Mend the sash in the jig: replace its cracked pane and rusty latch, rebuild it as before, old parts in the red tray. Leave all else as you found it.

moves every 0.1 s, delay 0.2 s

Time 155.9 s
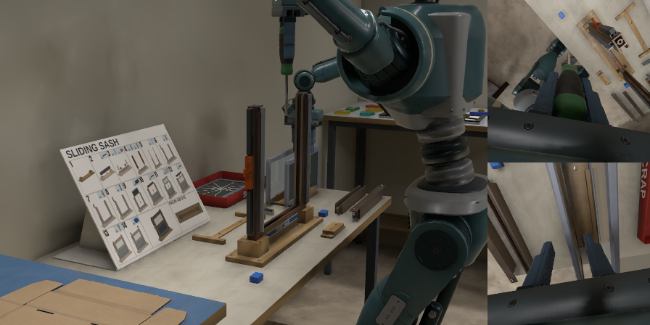C511 R546597755500600500411500546040e616514748 L524515606500600500487500599029e511470532

R500509500
R500504500
hold
R500499500500500500460
hold
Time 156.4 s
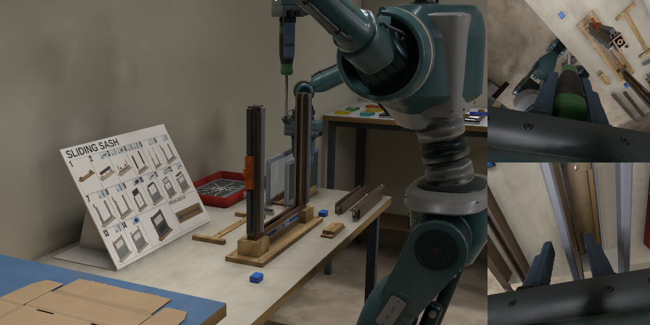C511 R546603755500600500411500546040e614517748 L523515606500600500487500599029e511470532

hold
hold
hold
hold
hold
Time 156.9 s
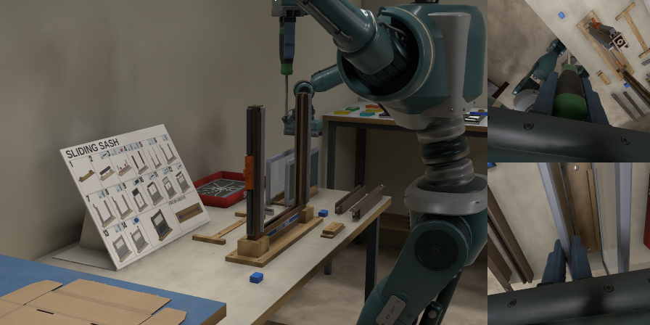C511 R546603755500600500411500546009e614517748 L524515606500600500487500599029e511470532

hold
R501484500
R501465500
R499446500
R498436499
R497432496e508478499
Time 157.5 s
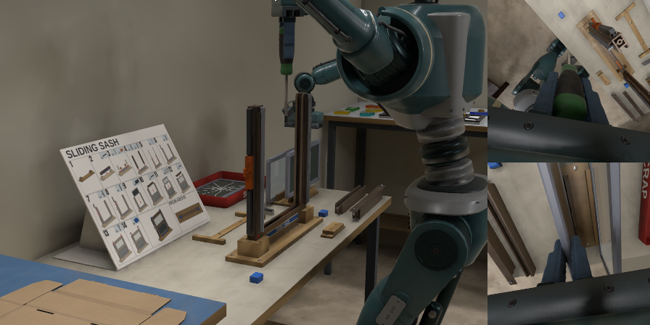C511 R547594755500600500411500547009e616515748 L523515606500600500487500599029e511470532

R496432492
R495433489
R494434487
R494435485501500500500
R494435484
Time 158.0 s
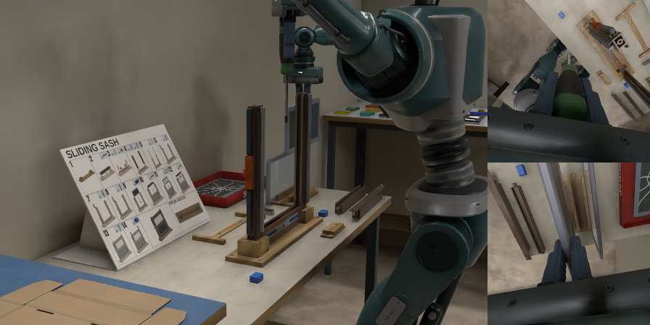C511 R545560752500600499411500546009e620505748 L524515606500600500487500599029e511471532

R493434484e487475496
R493435484e485474495
R493437481e483473493
R492442475e483469489
R490450463e485462485
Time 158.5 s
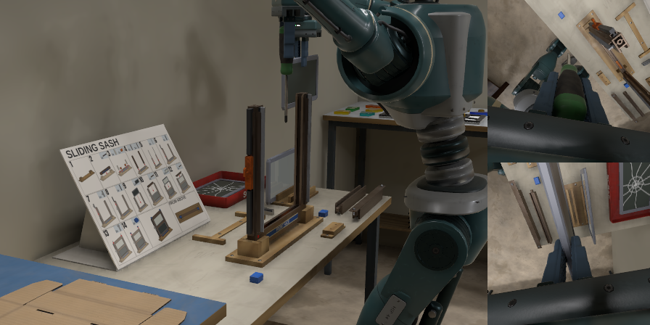C511 R542526743500600500411500546009e615494746 L523515606500600500487500599029e511470532

R489462451e485463483
R488477442e482473485
R487490438e479481486
R486498436500500500500e476483485
R487500436e473484483
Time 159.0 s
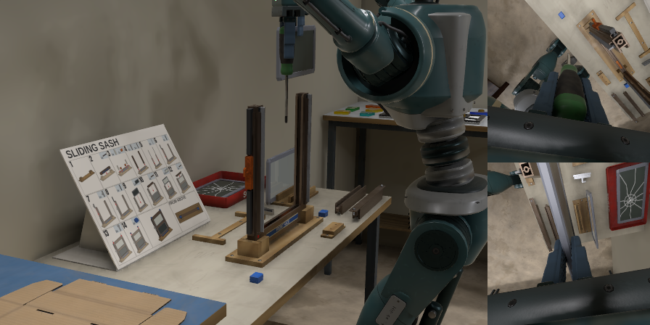C511 R537506719500600500411500546009e606478739 L524515606500600500487500599029e511470532

R487500435e471483480
R487500435e469483476
R486500435e468483472
R487500437e468485469
R487502445500500501500e471488470
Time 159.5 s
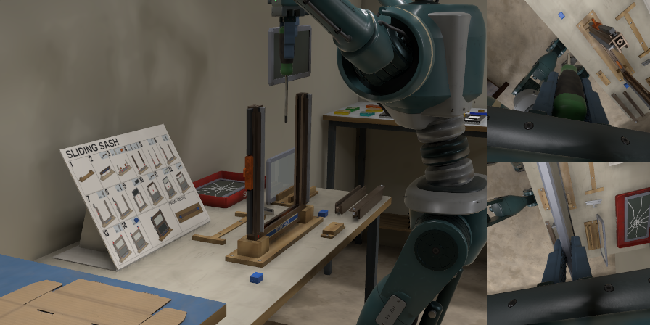C511 R530506686501600500411501546009e592468729 L523515606500600500487500599029e511470532

R488505454e475493473
R489507467e480497479
R490508477e485500485
R494505489e491500493
Re497500498
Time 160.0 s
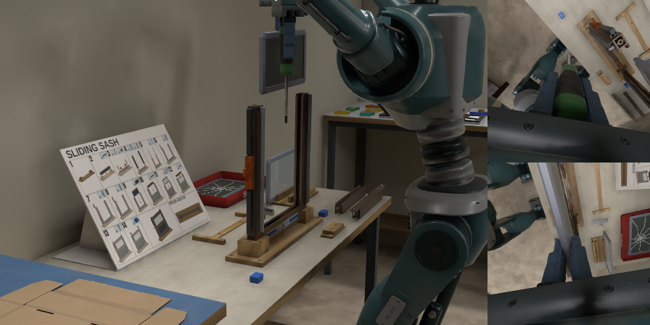C511 R524509661500600500411500546009e578463714 L523515605500600500487500599029e511470532

R500499500
hold
hold
R499505498
R499512497
R499516497
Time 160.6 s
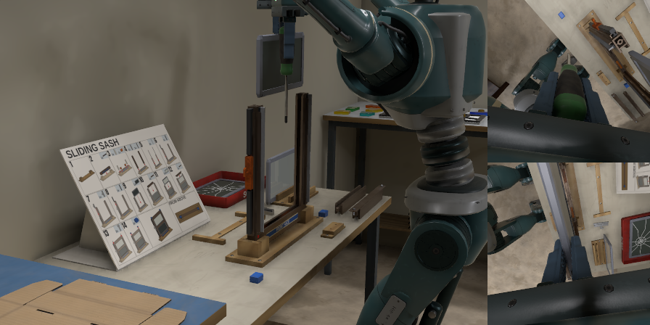C511 R523510659500600500411500546009e575463712 L523515606500600500487500599029e511470532

R500515499
R500509500
hold
hold
hold
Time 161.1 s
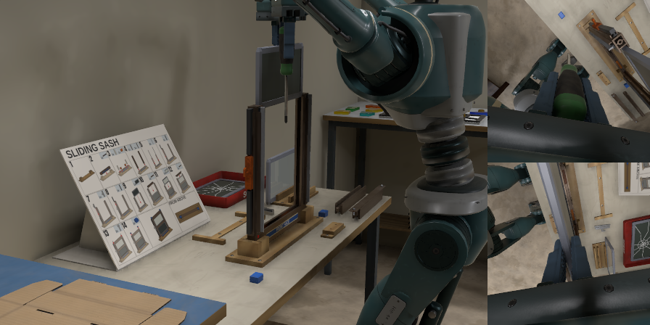C511 R523517658500600500411500546009e573466713 L523515606500600500487500599029e511470532

R501515500e498503501
R501532500e495509504
R501547500e491515506
R500553500e489518505
R501556500e487520504
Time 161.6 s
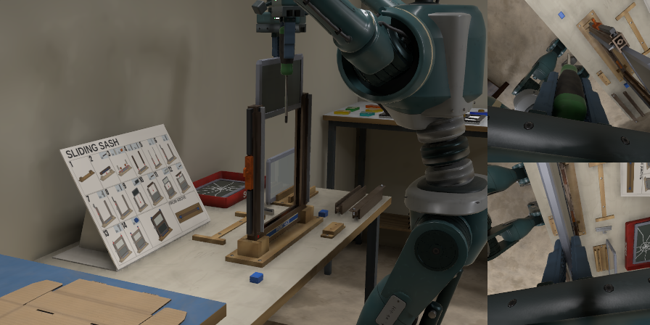C511 R523526658500600500411500546009e572468714 L524515606500600500487500599029e511470532

R501556500e486521502
R501555499e485522501
R501556499e485524500
R501555500500499500500e485525498
R501556500e484526496
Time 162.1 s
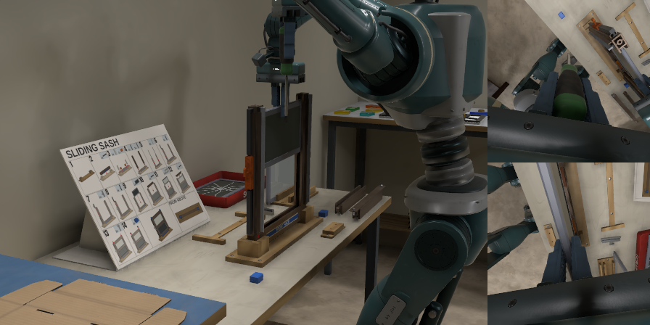C511 R522556658500600500412500547009e566479716 L523515606500600500487500599029e511470532

R501553500e484527494
R501549500e486526494
R501538500e490522496
R501526499e493517497
R501518499e495511497
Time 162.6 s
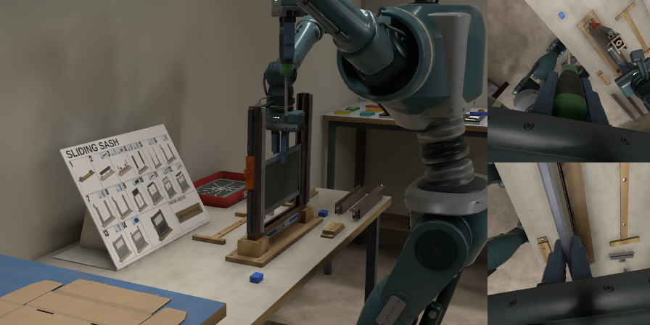C511 R522585658500600500411500546009e558492714 L523515606500600500487500599029e511470532

R501514500e496508497
R501507500e498504498
Re499502499
R501499500
hold
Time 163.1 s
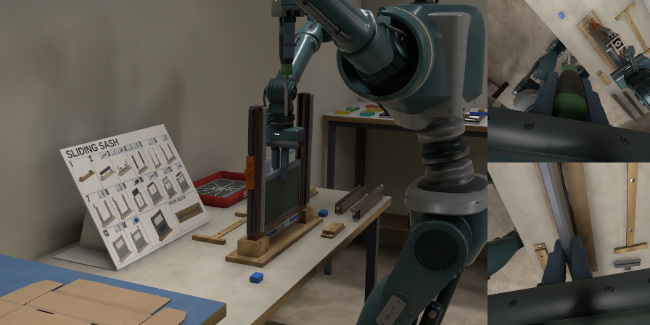C511 R522593658499600500411500546009e555498713 L523515606500600500487500599029e511470532

R501500500500500499512
hold
R500499500
hold
R500497500
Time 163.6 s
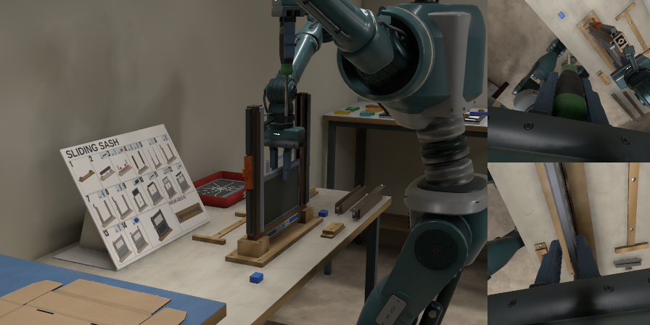C511 R523593658500600500411500546021e555499713 L524515606500600500487500599029e511470532

R500484500
R500467500
R500450500e513470505
R500440501e516466505
R500436500e518467504
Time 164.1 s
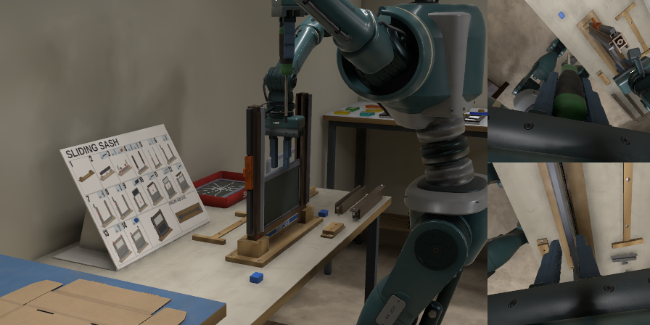C511 R523583658500600500411500546021e557495714 L523515606500600500487500599029e511470532

R499436500e518470503
R499436500e518472502
R500436502500500500523e518473501
R506439508e522476505
R512445518e528481512
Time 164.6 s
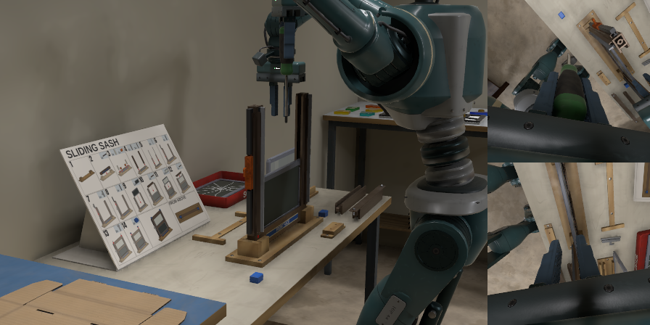C511 R523550658500600500411500546021e566478716 L524515606500600500487500599029e511470532

R522462533e537490524
R531480545e545500533
R536494552e550509537
R537500554e553516536
R537502554e555520532
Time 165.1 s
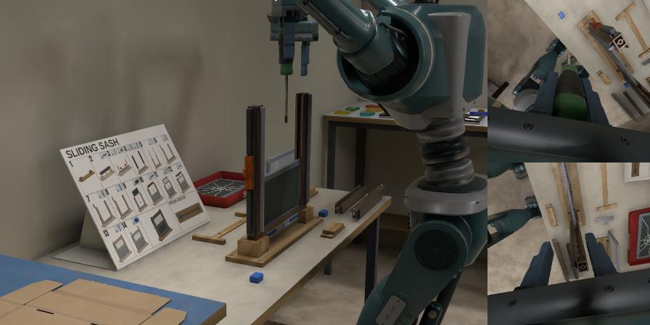C511 R533529673499600500411500546044e583471725 L524515606500600500487500599029e511470532

R538503553e556523526
R538503553500500499500e557526521
R537504554e556530516
R536511553e555535512
R535520550e551538507
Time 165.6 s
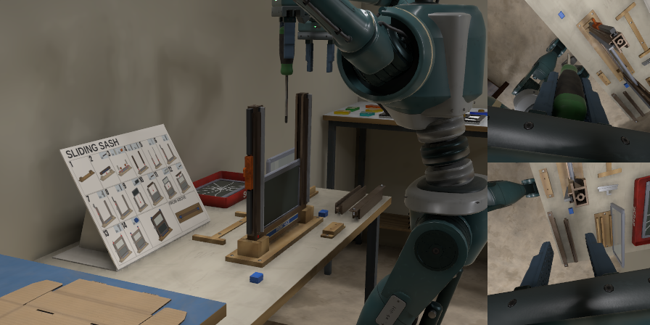C511 R553529701499600499411500546044e613481741 L524515606500600500487500599029e511470532

R532533545
R528543539
R523552532
R518557525500500499500
R515559521
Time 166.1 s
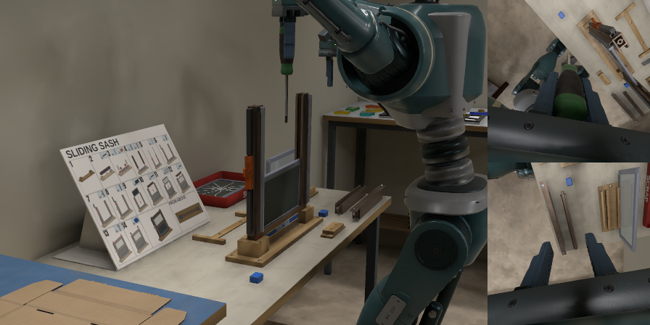C511 R569545725499600499411500546044e639501745 L524515606500600500487500599029e511470532

R515560519
R515560519
R515559519
R514557518
R513552517
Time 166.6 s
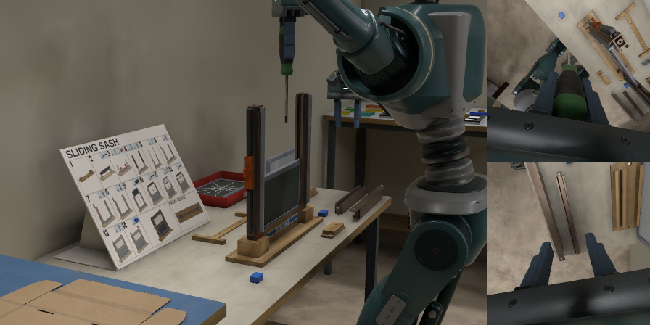C511 R577576736500600499411501546044e651513741 L524515606500600500487500599029e511470532

R510540513
R507527509
R503513505
hold
hold
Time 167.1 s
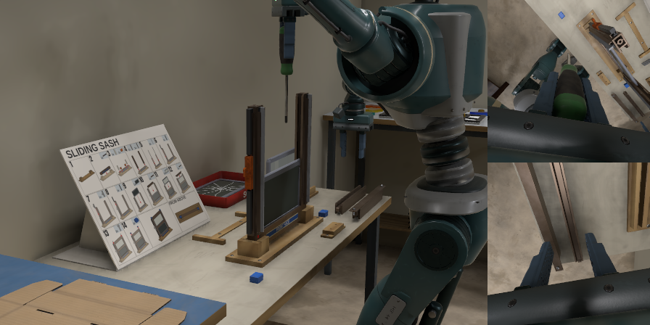C511 R583598744500600500411500546044e652514741 L524515606500600500487500599029e511470532

hold
hold
R500513500500500500492
R500527500
R500537499
R500541500e480505507
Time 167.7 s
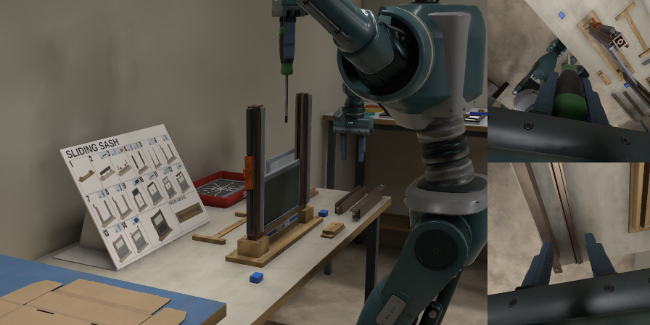C511 R583601744500600500411500546038e651514741 L524515605500600500487500599029e511470532

R501543499e478510506
R501542500e478512506
R500536499e481513504
R499529500500500501500e485511503
R500522499
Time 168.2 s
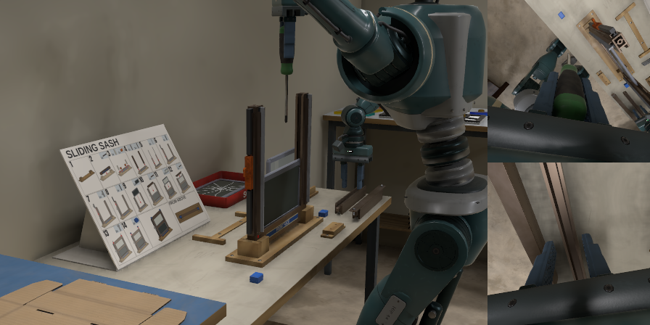C511 R583621744501600500411501546036e640518745 L524515606500600500487500599029e511470532

R500515500
R501508500
hold
hold
R500500500500500500464
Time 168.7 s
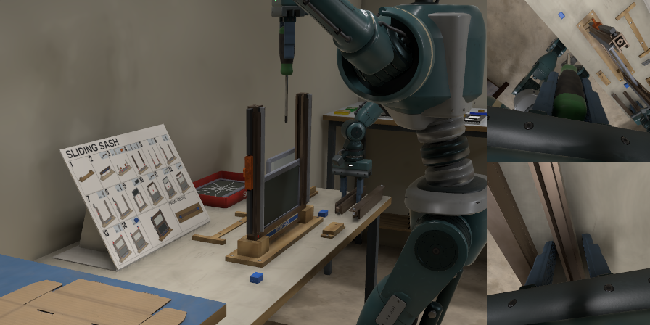C511 R582632744500600500411500546036e634522746 L524515606500600500487500599029e511470532

hold
hold
hold
hold
hold
hold
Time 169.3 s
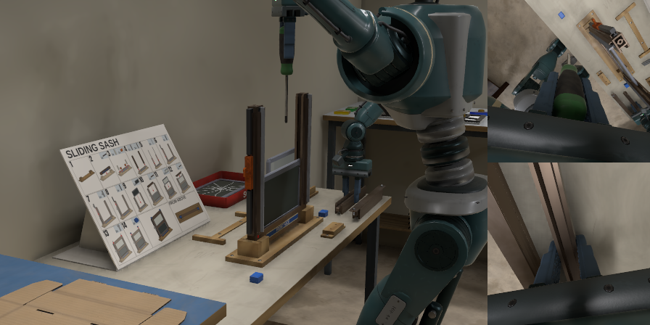C511 R582632744500600500411500546021e634522746 L524515606500600500487500599029e511470532

hold
R500484500
R500467501
R498450501
R499441499
R497437497
R496437494
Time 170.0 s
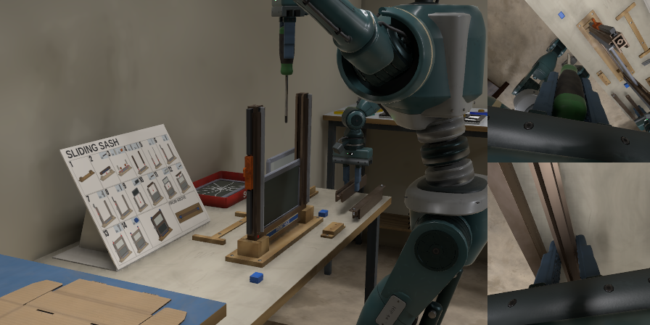C511 R582620744500600500411500546021e641518744 L524515606500600500487500599029e511470532

R494438491
R493438489
R492438488
R491438488
R491438488
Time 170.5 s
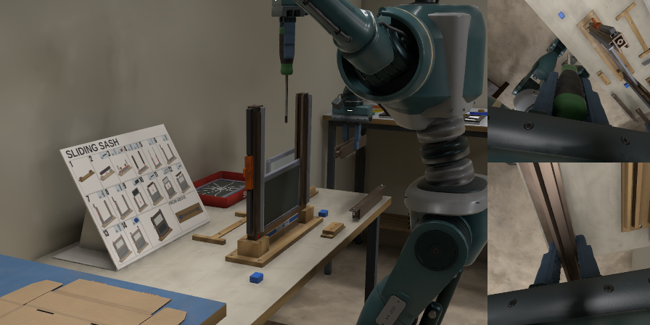C511 R580587740500600500411500546021e653514740 L524515606500600500487500599029e511470532

R491439487500500499500
R490440486
R488441484
R483446477e469483511 Le500500499
R476454469500500500500
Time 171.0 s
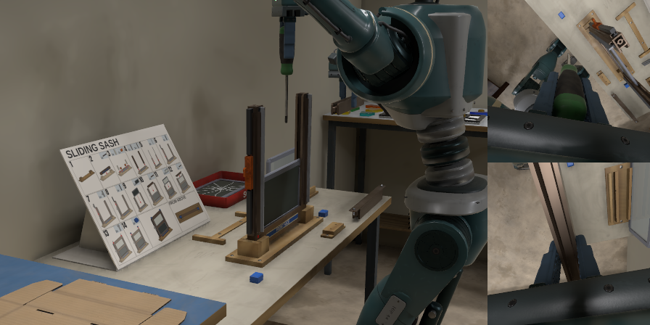C511 R576554733500600500411500546021e650511742 L524515606500600500487500599029e511470532

R470468460
R465482453
R463492451e443477502
R462498450500500501500e442477497
R462500449e440479492
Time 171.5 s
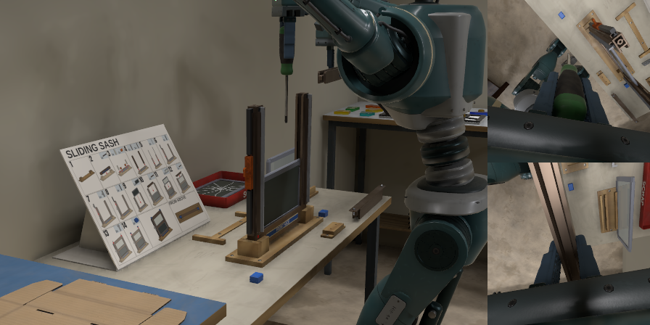C511 R563534715501600500411500546021e627501747 L524515606500600500487500599029e511470532

R461501448e438481486
R461501449
R461501449
R461501449
R462502450e448489466
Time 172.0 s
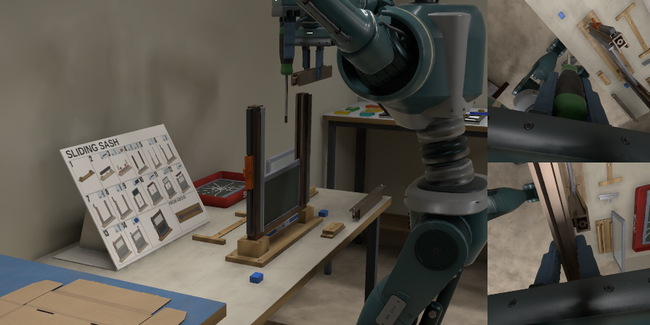C511 R544533688501600500411500546021e595490741 L523515606500600500487500599029e511470532

R467504456
R474506464
R481509473
R487509481
R493506490
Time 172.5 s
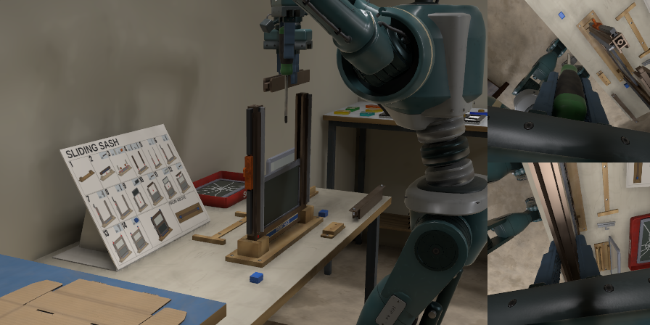C511 R526534664501600500411501546021e570485725 L523515605500600500487500599029e511470532

R498502496
hold
hold
R499506501
R499513501
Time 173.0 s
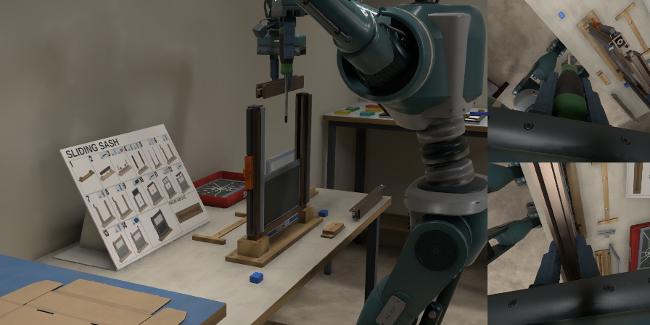C511 R523537659500600500411500546021e565486721 L524515606500600500487500599029e511470532

R500517500
R500516500e499504501
R500510500
hold
hold
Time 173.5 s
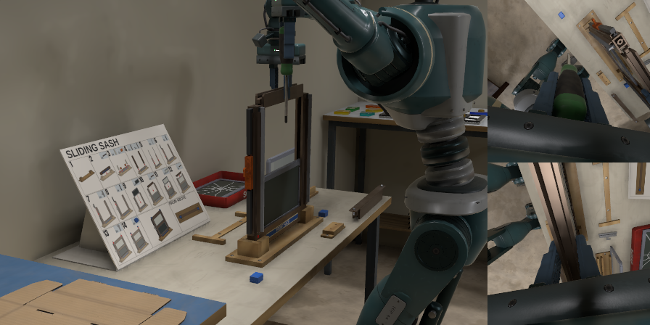C511 R523542659500600500411500546021e565489721 L523515606500600500487500599029e511470532

hold
R500513500
R500527500
R501540500
R501546500
R501550499e494522500
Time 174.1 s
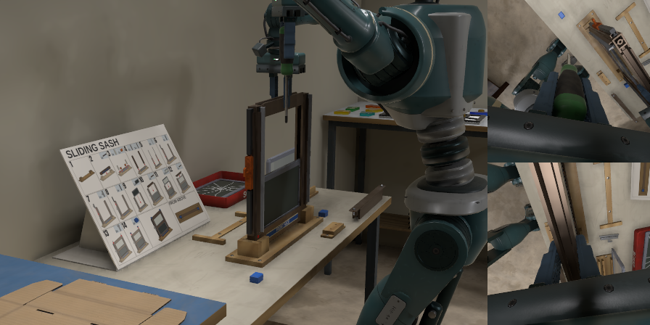C511 R523550659500600500411500546021e564492722 L524515606500600500487500599029e511470532

R500550499
R500546500
R501541500
R501531500
R500522500
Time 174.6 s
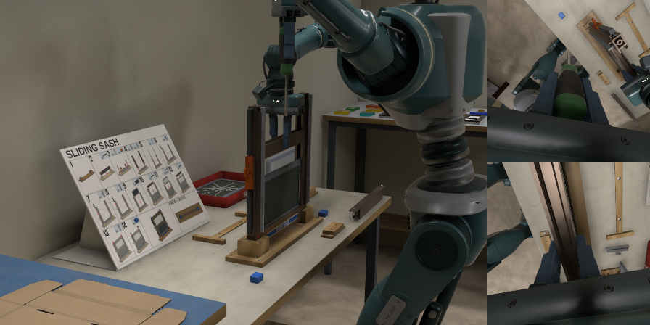C511 R523575659500600500411500546021e561504722 L523515606500600500487500599029e511470532

R500515500
R501512500
R500507500
hold
R501502500
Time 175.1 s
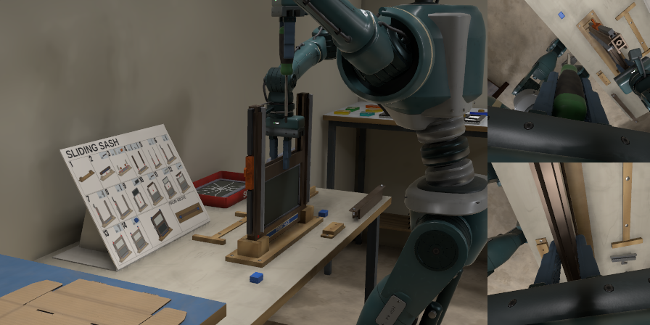C511 R523587659500600500411500546021e560511721 L523515606500600500487500599029e511470532

hold
R501502500500500500513
hold
R501501500
R500499500
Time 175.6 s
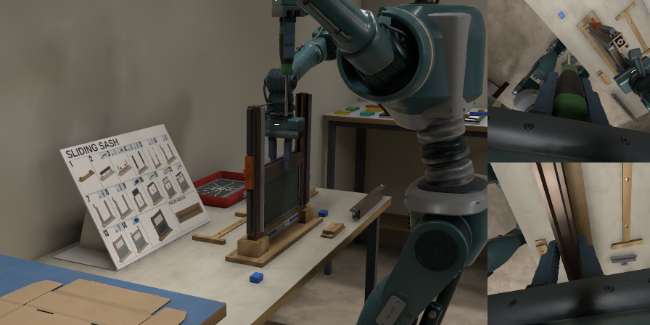C511 R523587659500600500411500546030e560512721 L524515606500600500487500599029e511470532

R500496500
R500483500e500487499
R500466500
R500450500
R500440500
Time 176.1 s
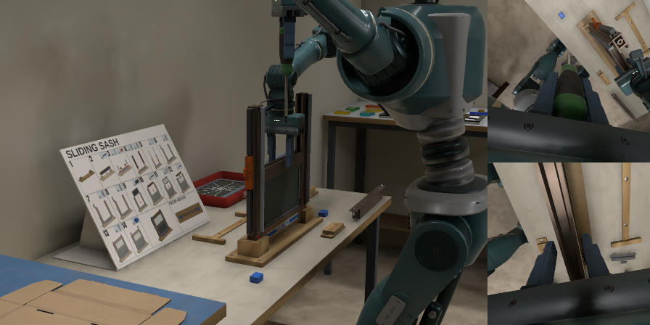C511 R523585659500600500411500546034e560510721 L523515606500600500487500599029e511470532

R500435500
R500435500e508465498
R500435502
R500437506501501500510
R502446522
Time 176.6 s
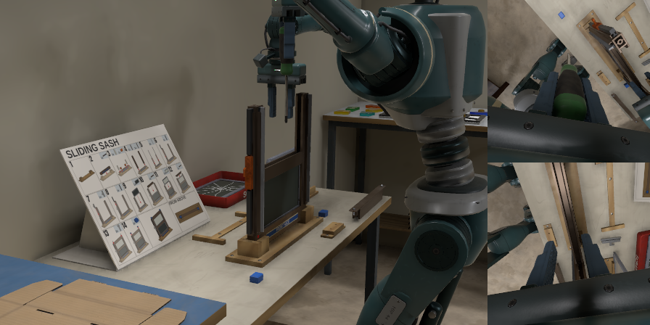C511 R523551659499600499411500546034e564494722 L524515606500600500487500599029e511470532

R504459539500500499500
R506477554e533499527
R507492562e537505529
R507500565e538510528
R507502565e536512524
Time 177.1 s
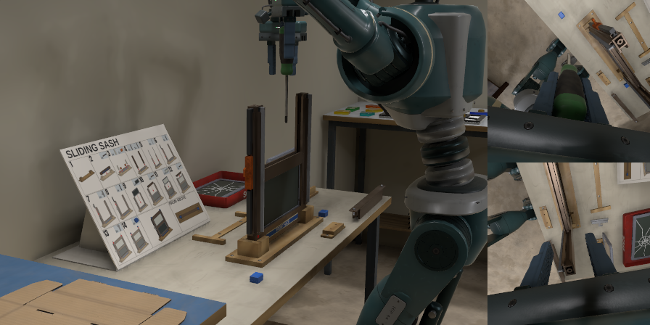C511 R525529677500600499411500546044e575485729 L524515606500600500487500599029e511470532

R507502565e534512520
R507502565e532512517
R507505564e530512514
R507510563
R507520561
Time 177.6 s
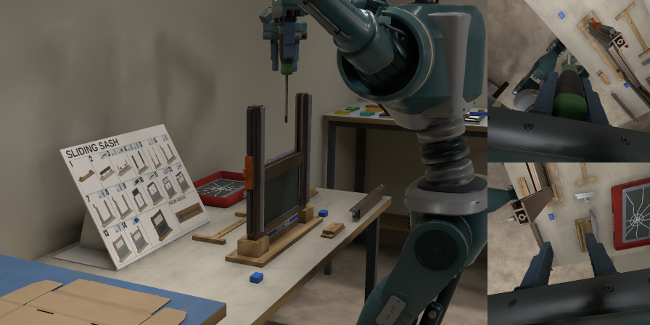C511 R528530711500600499411500546044e594491741 L524515606500600500487500599029e511470532

R506529557500500499500
R505538550
R504545545
R503551540e509518504
R503553537e506515502
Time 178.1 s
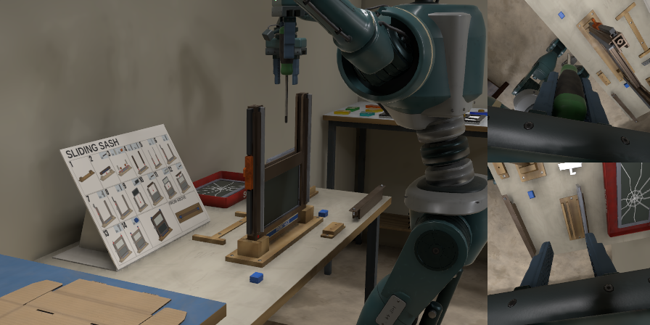C511 R531542739500600499411501546044e605500746 L524515606500600500487500599029e511470532

R503552534
R502547531
R501536524
R501526516
R500512508
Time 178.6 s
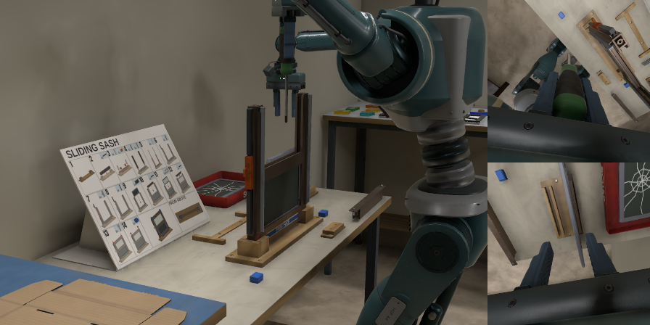C511 R533570760501600500411501546044e607509747 L524515606500600500487500599029e512471532

R500504502
hold
hold
R500514500500500500496
R500529499
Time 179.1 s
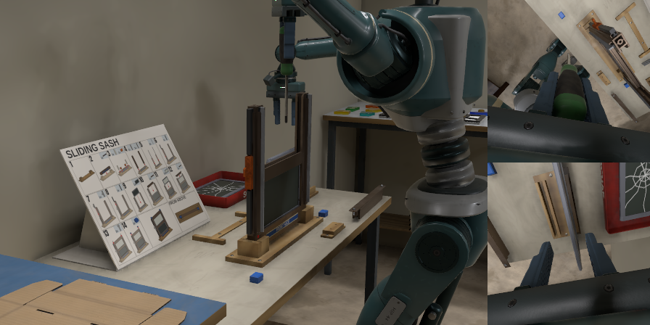C511 R533575763500600500411500546044e606512747 L524515606500600500487500599029e511471532

R499541499
R499544499
R499541499
R500534500500500501500
R500525500e494507499
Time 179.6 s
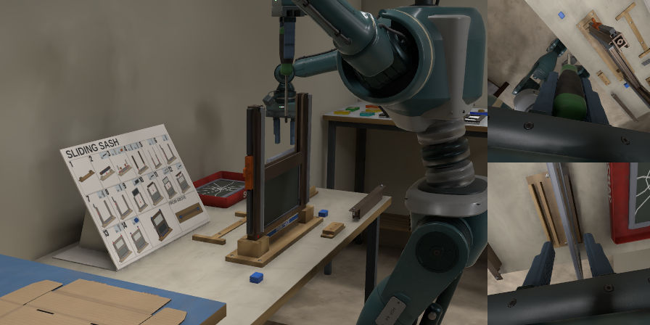C511 R533593763501600500411500547040e604518747 L524515606500600500487500599029e511471532

R500517499
R499508500
hold
R500500500
R500500500500500500460
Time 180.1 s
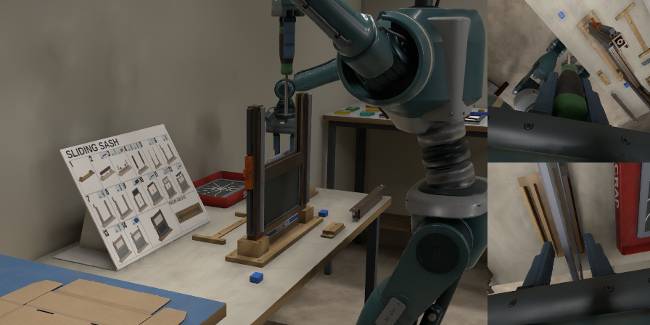C511 R533602763500600500411500547040e602522746 L524515606500600500487500599029e512472532

hold
R500500500
hold
hold
hold
hold
